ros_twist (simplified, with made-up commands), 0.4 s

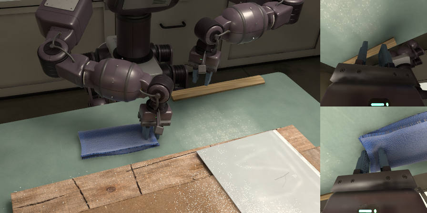R 752 -137 715, -1 -14 -99, -5 -99 14, 27. L 670 62 844, 0 0 -100, -64 -77 0, 30. Camera 1673 -455 1546, -75 28 -59, 31 95 5

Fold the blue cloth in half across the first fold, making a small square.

right_twist: {linear: {x: 0.000, y: 0.000, z: 0.000}, angular: {x: 0.01, y: -0.01, z: 0.00}}
right_gripper: {position: 0.008}
left_twist: {linear: {x: 0.000, y: 0.000, z: 0.000}, angular: {x: 0.00, y: 0.00, z: 0.00}}
left_gripper: {position: 0.030}
